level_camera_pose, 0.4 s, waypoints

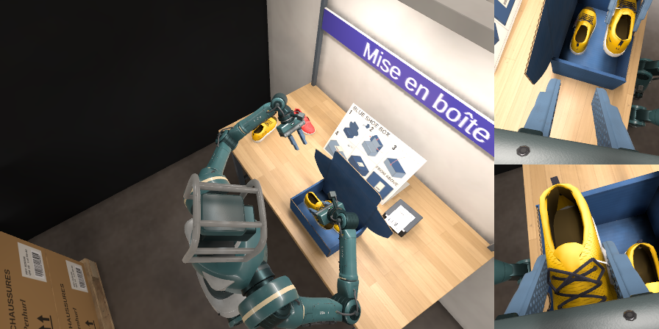R 190 1185 493, -37 73 58, 86 4 50, 53. L 129 1031 721, 41 77 -50, -81 5 -59, 34. Base. Camera 1352, -8 85 52, 100 10 0
R548796373463573558586504550053 L532758430541577450419505441034 B500500500

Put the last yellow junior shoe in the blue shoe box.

R547797374463573557586504551043 L550760434531581451415501447034
